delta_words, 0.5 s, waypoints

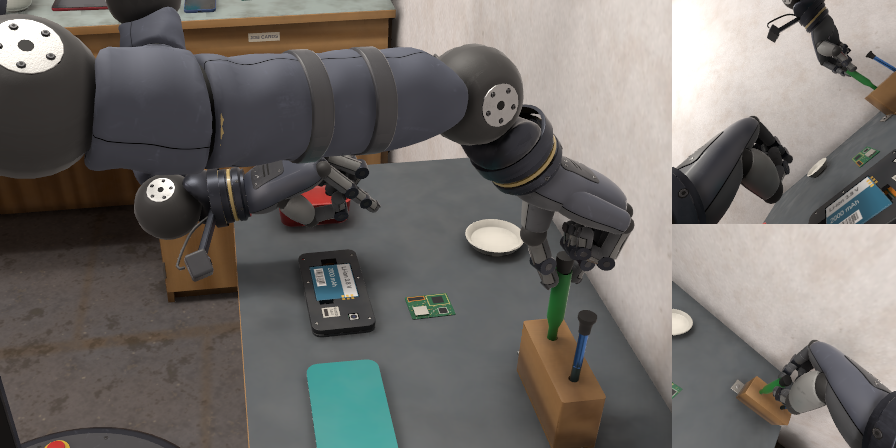R 200 471 626, 2 100 0, 97 -2 24, 2, tips 15 35 124, 16 59 125, 6 44 65, -10 41 57, -21 41 52. L 33 528 830, 85 49 19, -51 86 6, 0, tips 21 -44 80, 18 -48 125, 6 -43 74, -10 -40 67, -22 -39 60. Base. Camera 1489, 0 56 83, 100 1 0

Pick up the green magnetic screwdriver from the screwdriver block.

R up 11 close 2t503526488i505475488m500501498r499502498l500502498 L right 0t500500499i500500500m500500500r500500500l500500500 B500500500
